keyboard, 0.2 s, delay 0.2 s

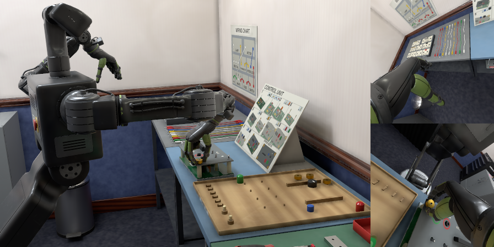R 25 497 1422, 1 100 0, -97 1 -25, 19, tips 15 29 124, 24 63 125, 6 62 125, -10 40 63, -21 39 57. L -350 259 1868, 0 100 -1, -70 -1 -71, 96, tips 15 12 123, 21 -106 124, 4 -106 125, -13 -107 122, -28 -104 102. Base. Camera 579, -1 25 97, 100 5 0

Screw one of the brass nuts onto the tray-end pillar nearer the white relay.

R> a1 f1 s1 e21 x16 thumb 0 3 -1 index 0 -2 -1 middle 0 -2 0 ring 0 0 -2 little -1 0 -1
